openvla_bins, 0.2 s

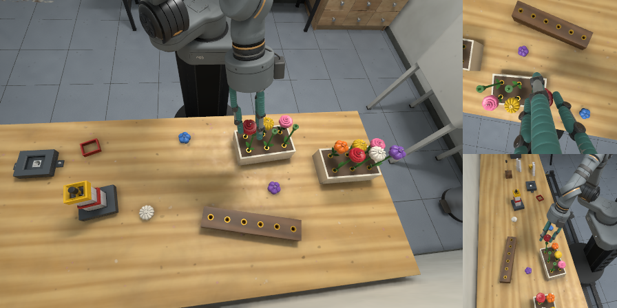R 56 -70 600, 11 66 74, -52 67 -53, 49. Base. Camera 730, 9 -41 -91

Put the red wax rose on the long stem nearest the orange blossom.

140 130 128 124 121 112 88 128 128 128
